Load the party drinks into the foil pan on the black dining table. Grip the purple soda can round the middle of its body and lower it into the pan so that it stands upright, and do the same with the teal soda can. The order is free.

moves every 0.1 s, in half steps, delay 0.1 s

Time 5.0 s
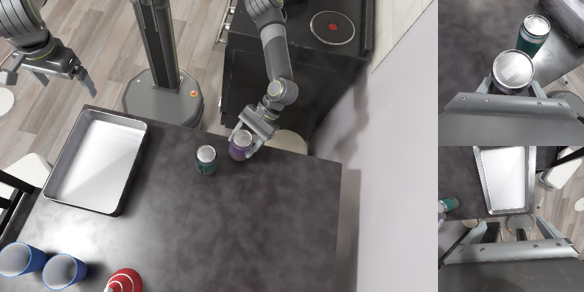C566 R419648349500600500403500523110e393621413 L526704337452573452429500571065e541653436

L498390505
L490388502500504500500
L478396501500508500500
L447416492497510501500
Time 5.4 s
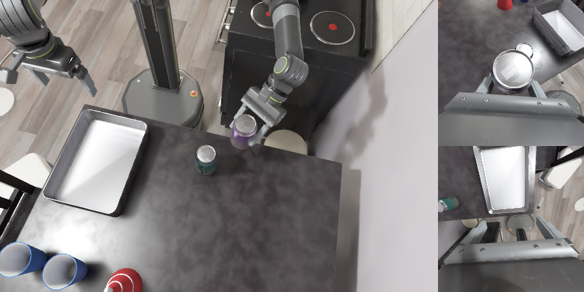C566 R419648350500600500403500523110e393621413 L525681338451574453431500572065e549642438

L417438485497510501500
L398462483500510500500
L392478483500512500500
L390488482499512502500
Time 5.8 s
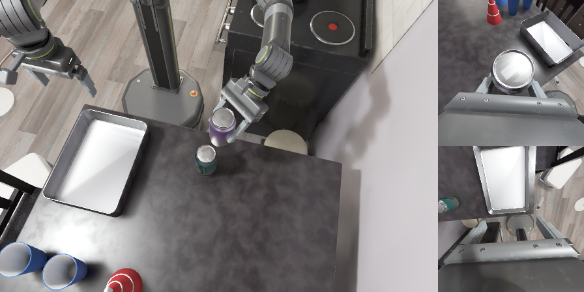C566 R419648350500600500403500523110e392621413 L507670334448574457436500577065e546642431

L392494483499510502500
L393496485499510502500
L391494485497512501500
L392494483498512499500
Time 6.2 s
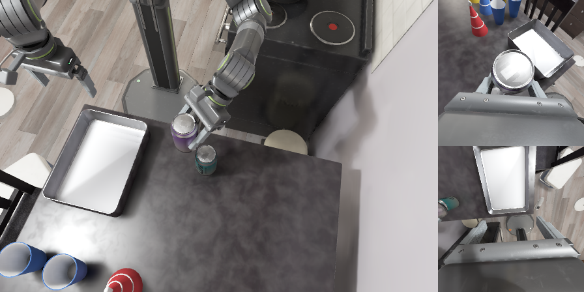C566 R419648350500600500403500523110e393621413 L483670329444573461443500582065e531651421

L392496483500510500500
L392496483500510500500
L392496483500510500500
L394496484499512502500
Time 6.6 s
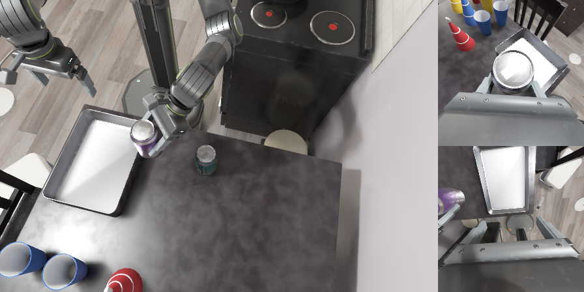C566 R419648350500600500403500523110e393621413 L460670324441573466450500587065e512657410

L393500485499512502500
L395508486498510499500
L395518484498510499500
L402532485500510500500
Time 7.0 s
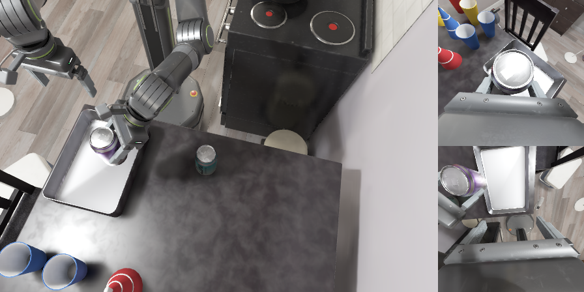C566 R419648350500600500403500523110e393621413 L436672320438573471458500591065e491658403

L410544486500510500500
L428552490499510502500
L450550495497508501500
L472538499
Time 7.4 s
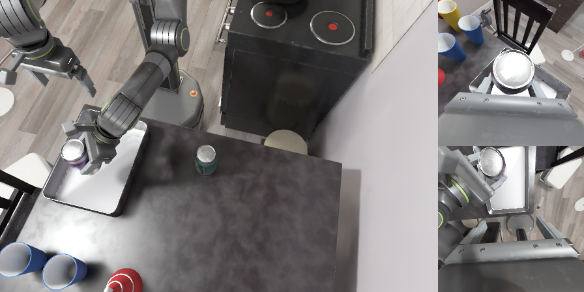C566 R419648349500600500403500523110e393621413 L418683316436573477465500594065e475655400

L486522502500502500500
L494508504
hold
hold
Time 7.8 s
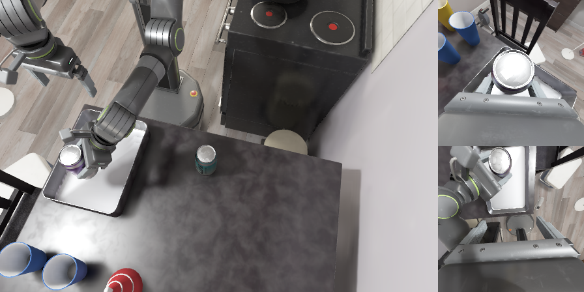C566 R419648350500600500403500523110e393621413 L415688316436573478467500594065e471654399

L501506507
L502520510
L502542514
L502556514
L503560512500498500500
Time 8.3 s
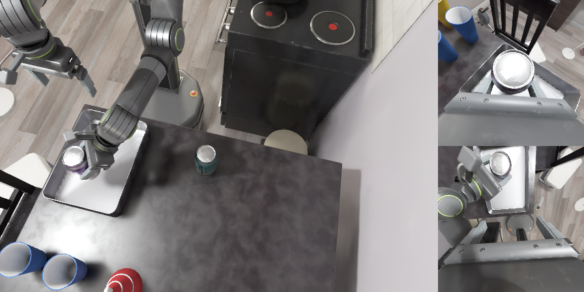C566 R419648350500600500403500523110e393621413 L415694317436573477467500594065e471655400

L501552507
L499542506
L499530506
L499516506
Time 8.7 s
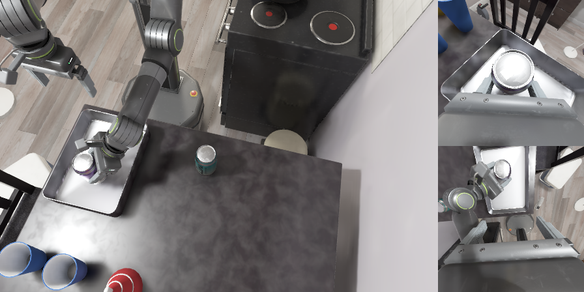C566 R419648350500600500403500523110e393621413 L416707317436573477466500594065e470656401

L499508506498500499527
hold
L499498506500500500500
hold
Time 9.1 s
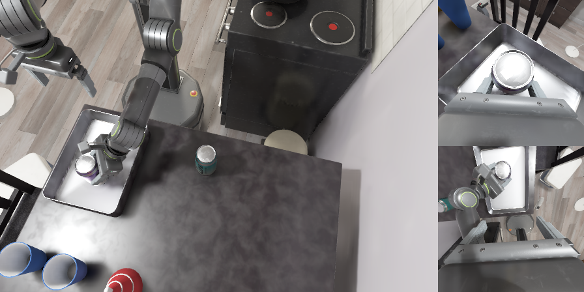C566 R419648350500600500403500523110e393621413 L416710317436573477466500594065e469656401

hold
hold
hold
hold
